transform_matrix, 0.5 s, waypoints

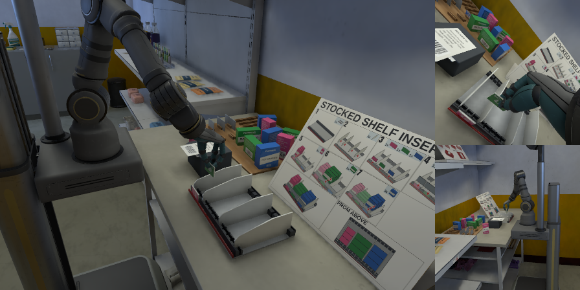R 315 -277 123, 0 1 -100, 100 0 0, 0, tips 12 33 105, 18 45 106, 4 46 106. Base. Camera 45 -867 495, 40 81 -44, 90 -43 3
matrix: 0.000 1.000 0.002 0.315 1.000 0.000 0.010 -0.277 0.010 0.002 -1.000 0.123; gripper: 0.000; thumb: 0.012 0.033 0.105; index: 0.018 0.045 0.106; middle: 0.004 0.046 0.106
base: 0.000 0.000 0.000

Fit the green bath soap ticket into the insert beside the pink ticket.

matrix: -0.004 1.000 0.002 0.279 1.000 0.004 -0.005 -0.338 -0.005 0.002 -1.000 0.059; thumb: 0.014 0.039 0.103; index: 0.017 0.039 0.104; middle: 0.004 0.045 0.105
